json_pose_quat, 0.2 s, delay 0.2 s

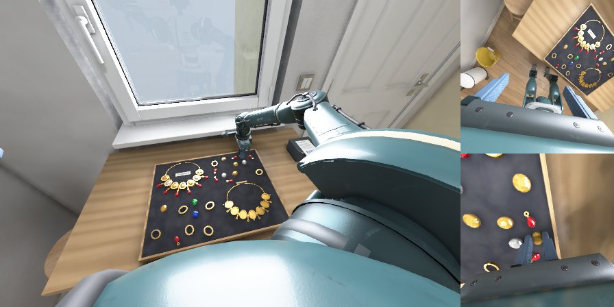R 506 -468 834, 1 0 -100, 89 -46 1, 21. L 389 150 1276, 0 0 -100, 0 -100 0, 110. Base. Head -39 44. Camera 93 -52 1404, 56 -46 -69, -63 -77 0
{"right": {"position": [0.506, -0.468, 0.834], "rotation": [0.003, 0.853, 0.522, 0.001], "gripper": 0.021}, "left": {"position": [0.389, 0.150, 1.276], "rotation": [0.000, 1.000, 0.001, 0.001], "gripper": 0.110}, "base": [0.000, 0.000, 0.000], "head": [-0.687, 0.767]}

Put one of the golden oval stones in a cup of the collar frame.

{"right": {"position": [0.499, -0.459, 0.852], "rotation": [0.003, 0.851, 0.526, 0.001], "gripper": 0.014}, "head": [-0.685, 0.766]}
